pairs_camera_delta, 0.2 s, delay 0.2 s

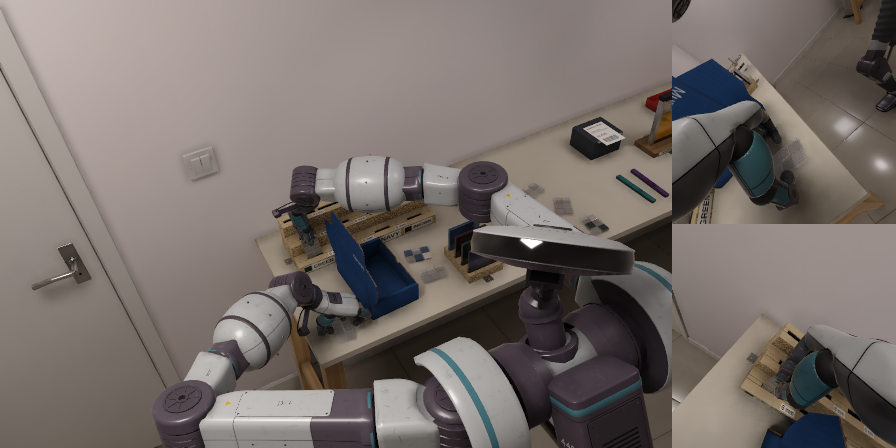R -81 39 1830, 27 80 54, -39 -42 82, 1, tips 22 45 153, 30 66 155, 6 66 153. L 20 278 1693, 5 60 79, -96 26 -13, 32, tips 24 -22 137, 24 -94 138, 9 -54 93. Base. Camera 1361, -11 -73 -67

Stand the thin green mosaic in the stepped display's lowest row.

R: position x=-4 y=+1 z=+1 rotation rx=+0.4 ry=+0.8 rz=-1.4 grip=-1 thumb thumb_x=+3 thumb_y=+15 thumb_z=-5 index index_x=+0 index_y=-9 index_z=-3 middle middle_x=+0 middle_y=-3 middle_z=-1 | L: position x=-1 y=+0 z=+1 rotation rx=-0.1 ry=+0.0 rz=+0.0 thumb thumb_x=+0 thumb_y=+0 thumb_z=+0 index index_x=+0 index_y=+0 index_z=+0 middle middle_x=+0 middle_y=+0 middle_z=+0 | base forward=+0 left=+0 turn_left=+0.0
